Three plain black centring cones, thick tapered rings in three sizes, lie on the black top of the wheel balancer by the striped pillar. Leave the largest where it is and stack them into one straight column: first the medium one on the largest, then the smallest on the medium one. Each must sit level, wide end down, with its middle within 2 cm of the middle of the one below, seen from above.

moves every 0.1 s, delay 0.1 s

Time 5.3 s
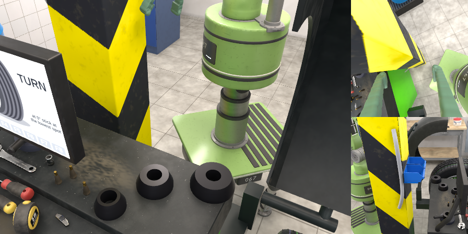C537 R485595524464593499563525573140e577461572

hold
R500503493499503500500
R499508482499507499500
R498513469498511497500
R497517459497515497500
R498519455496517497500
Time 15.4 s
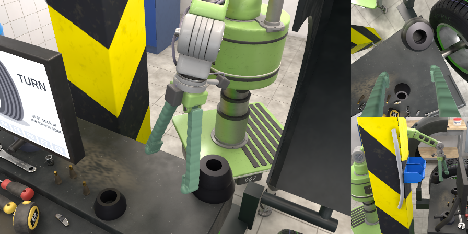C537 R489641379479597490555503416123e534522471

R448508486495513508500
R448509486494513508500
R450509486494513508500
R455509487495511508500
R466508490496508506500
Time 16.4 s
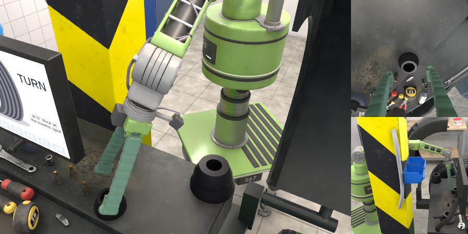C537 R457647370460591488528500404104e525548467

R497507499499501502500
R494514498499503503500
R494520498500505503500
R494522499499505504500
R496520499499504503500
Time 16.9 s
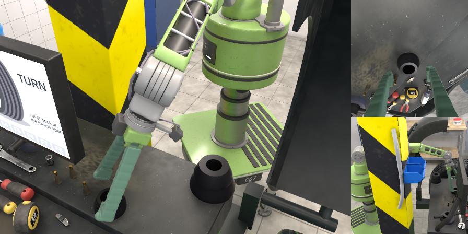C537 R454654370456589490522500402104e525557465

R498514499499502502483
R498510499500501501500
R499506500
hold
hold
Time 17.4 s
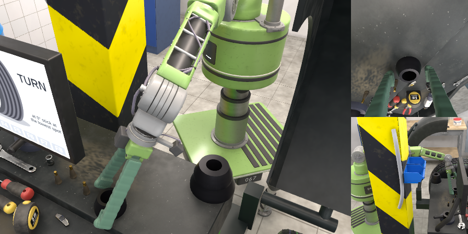C537 R454659370454588491519500402093e526564465

hold
R500500499500500500480
hold
R500500500
hold
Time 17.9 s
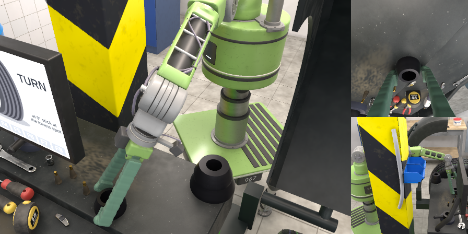C537 R454659370454588491519500402076e526565465

hold
hold
hold
hold
R502500503500500498500
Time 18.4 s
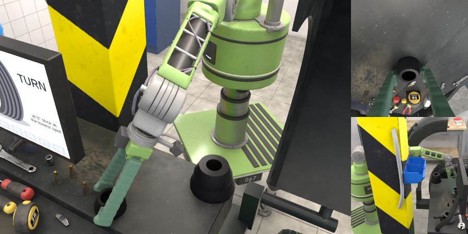C537 R454659370454588491519500402075e526565465

R505500508501500495500
R511501514502499490500
R516501521503499486500
R518501524504499485500
R519500524504499484500
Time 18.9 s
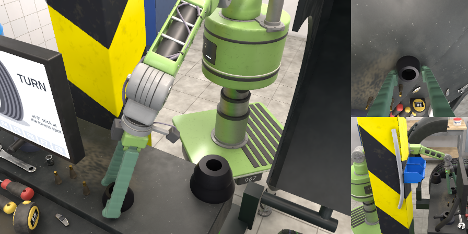C537 R459660376469595493520499402075e522556467

R519500523504499484500
R517499522504500485500
R513499516503500489500
R508498509501500493516
R505498504
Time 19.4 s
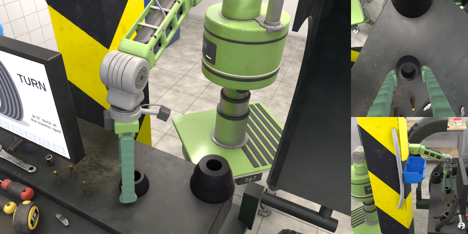C537 R467660386493600498521500402075e516551470

R501498501500500499500
hold
hold
hold
hold
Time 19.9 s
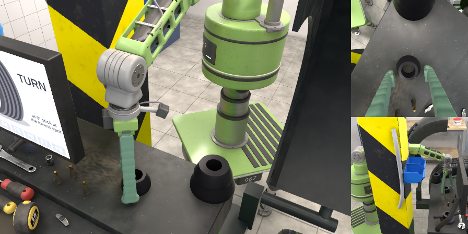C537 R468659387495600498521499402091e515551471

hold
R505503502501500499500
R510506503501500499496
R511507503501500499500
R509504502
R505503501500500499500
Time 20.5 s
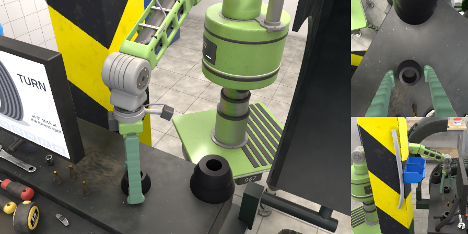C537 R471662388497600500521500402091e516550470

hold
hold
hold
hold
R500502500500500500490
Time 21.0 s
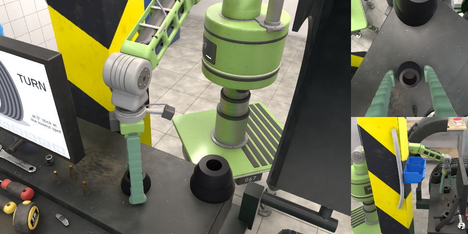C537 R472661388498600499521500402088e516550470

R500502501500500500460
R500503501500500500490
R500503501500500500460
R500503501500500500490
R500503501500500500490
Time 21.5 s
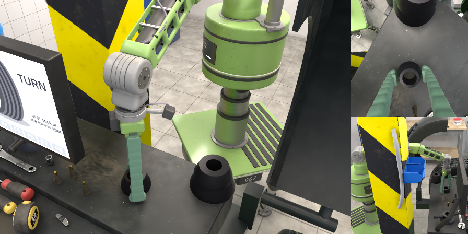C537 R472661388497600499521500402077e516549470

R500503501500500500490
hold
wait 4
R500498500500499500500
R501492500
R504480499500498500500
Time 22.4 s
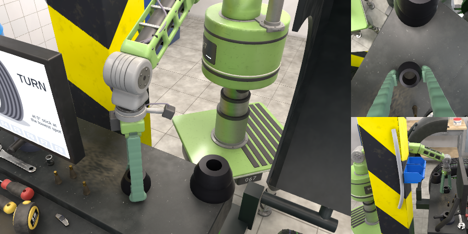C537 R472661388498600499522500402077e516549470

R509466499500496500490
R518457499500495500490
R528458499500495500490
R536464499500495500500
R542471500501494500500
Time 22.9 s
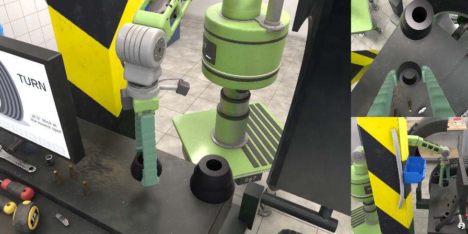C537 R482645388498600499529500404075e521533472

R545477500501494500500
R547482500501494500500
R549488500500495499500
R548492500500495499500
R544495501501495499500
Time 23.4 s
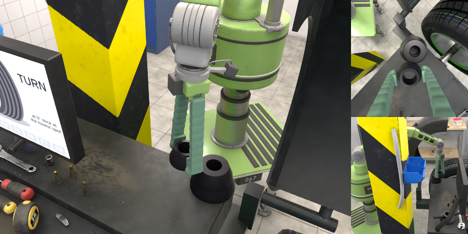C537 R508636388497600499539500408075e535517474

R538498500500496499500
R526499500500497499500
R515499500
R507498500500499499500
hold
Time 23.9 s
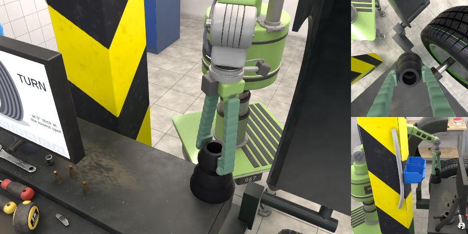C537 R523637388498600499545500411075e544513474

hold
hold
hold
hold
R500502501
